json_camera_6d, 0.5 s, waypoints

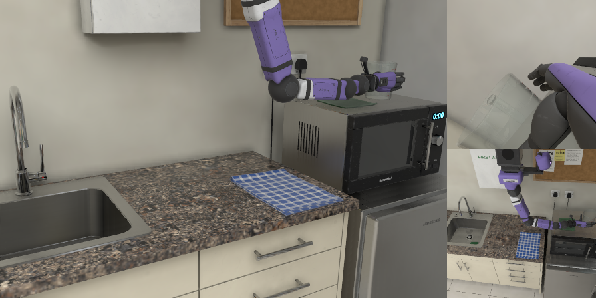R 624 -292 1768, 17 -29 94, 98 6 -16, 93, tips 12 -27 114, 21 120 109, 4 120 113, -13 119 111, -28 114 89. Base. Camera 1451, 1 -96 -28
{"arm": {"position": [0.624, -0.292, 1.768], "rotation": [0.011, -0.956, -0.292, 0.985, 0.060, -0.162], "gripper": 0.093, "thumb": [0.012, -0.027, 0.114], "index": [0.021, 0.120, 0.109], "middle": [0.004, 0.120, 0.113], "ring": [-0.013, 0.119, 0.111], "little": [-0.028, 0.114, 0.089]}, "base": [0.000, 0.000, 0.000]}

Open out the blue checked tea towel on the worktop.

{"arm": {"position": [0.620, -0.291, 1.750], "rotation": [0.011, -0.956, -0.292, 0.985, 0.061, -0.162], "gripper": 0.093, "thumb": [0.015, -0.030, 0.110], "index": [0.021, 0.124, 0.105], "middle": [0.004, 0.126, 0.109], "ring": [-0.013, 0.126, 0.105], "little": [-0.030, 0.120, 0.082]}, "base": [0.000, 0.000, 0.000]}
